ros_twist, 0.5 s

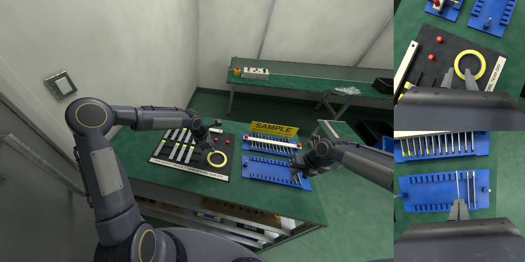R 468 -309 78, 24 4 -97, 2 -100 -3, 2. L 513 57 77, 21 -39 -90, -95 -30 -9, 27. Base. Camera 52 19 635, 69 17 -70, 24 -97 0

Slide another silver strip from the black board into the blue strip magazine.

right_twist: {linear: {x: -0.005, y: -0.013, z: -0.001}, angular: {x: -0.05, y: -0.01, z: -0.03}}
right_gripper: {position: 0.000}
left_twist: {linear: {x: -0.049, y: 0.156, z: -0.027}, angular: {x: 0.01, y: 0.23, z: 1.75}}
left_gripper: {position: 0.027}
cmd_vel: {linear: {x: 0.000, y: 0.000}, angular: {z: 0.000}}
